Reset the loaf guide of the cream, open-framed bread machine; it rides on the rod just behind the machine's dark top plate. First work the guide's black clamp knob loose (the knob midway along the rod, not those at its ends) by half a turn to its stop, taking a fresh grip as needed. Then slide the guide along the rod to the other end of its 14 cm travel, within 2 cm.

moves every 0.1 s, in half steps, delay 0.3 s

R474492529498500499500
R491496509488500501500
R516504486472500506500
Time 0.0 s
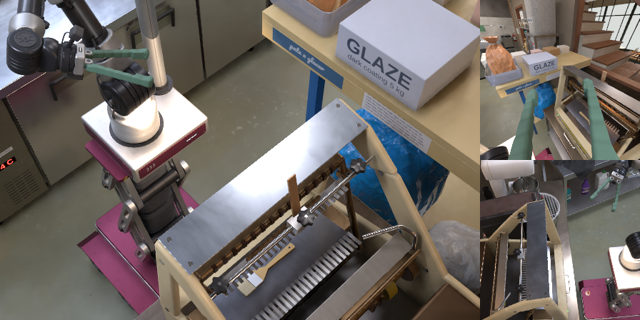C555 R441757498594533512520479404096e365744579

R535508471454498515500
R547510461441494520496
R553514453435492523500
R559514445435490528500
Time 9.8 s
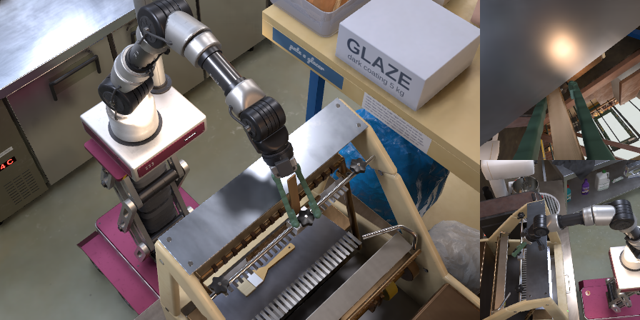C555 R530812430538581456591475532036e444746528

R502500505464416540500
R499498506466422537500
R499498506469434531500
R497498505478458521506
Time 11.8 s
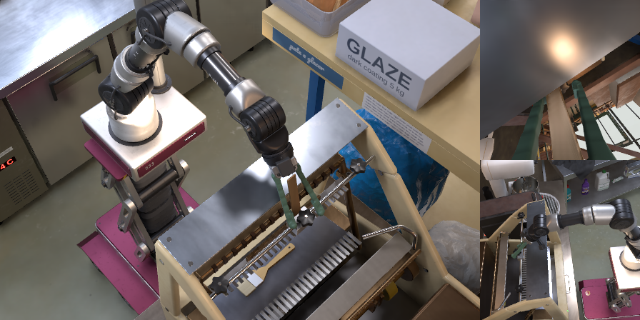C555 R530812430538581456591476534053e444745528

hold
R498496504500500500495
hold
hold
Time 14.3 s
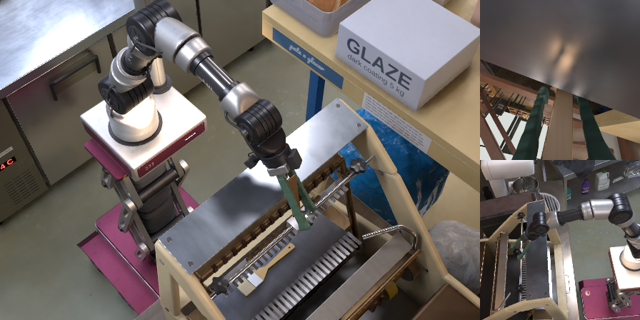C555 R531812431542582460528531591050e438745523

R487468518514542480500
R477450524516546477496
R467438530513544473500
R468440533507534472492
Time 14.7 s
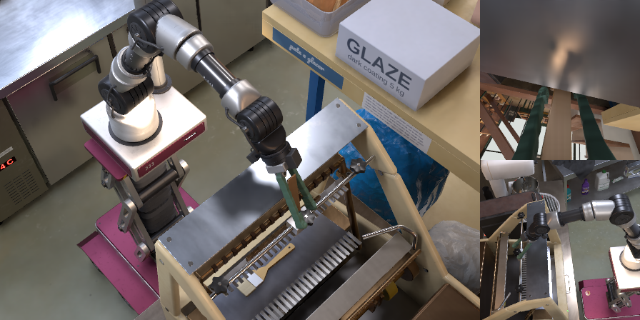C555 R530810431540581458545522586050e439744524

R475452528499522475500
R482470518496514482496
R491486509497506492500
R498496504499500497483
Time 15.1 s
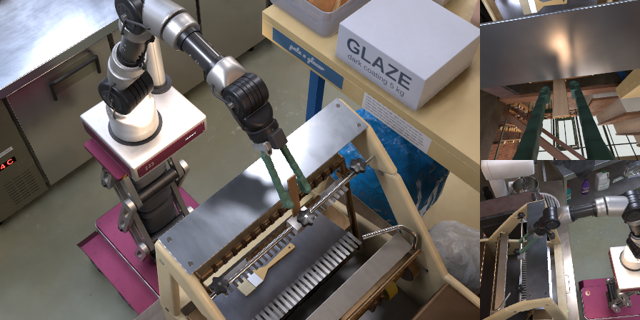C555 R524798437544576453570503571042e432739534

R499500502500500500500
hold
hold
hold
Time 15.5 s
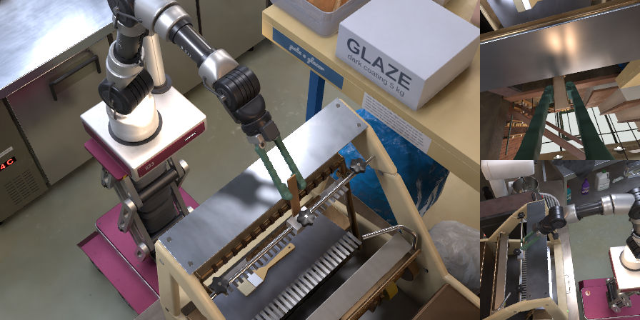C555 R523796439547573450573500568026e427737538

hold
R507498513
R521498524
R541498543
R556498557
R566498565
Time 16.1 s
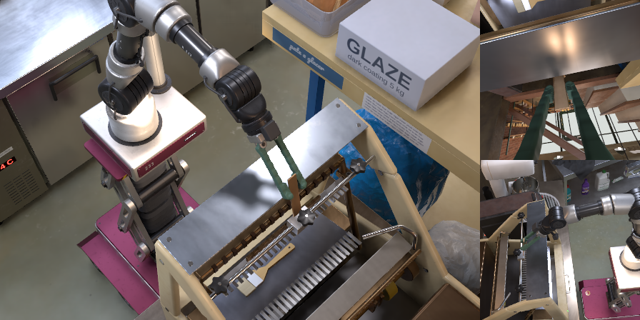C555 R523796439547573450574500568026e427737538

R568498565
R564498564
R558498558498498499500
R547498548
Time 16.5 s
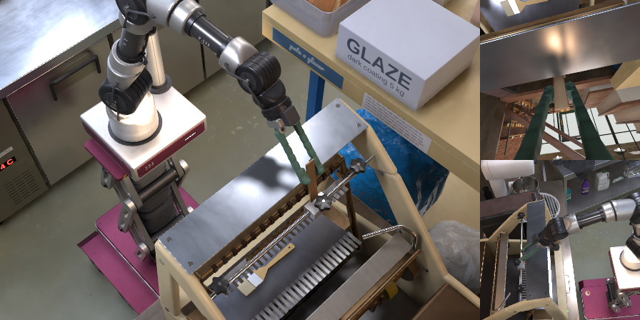C555 R535796450546573450574500567026e432738540

R536498536
R521498524
R512498515500498500523
hold
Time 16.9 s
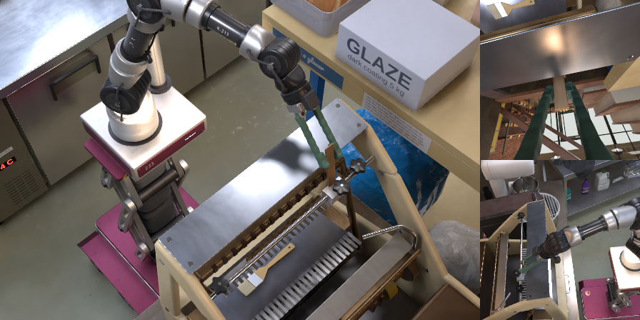C555 R546796460546573449574500567026e437739543

R504498506
hold
hold
hold
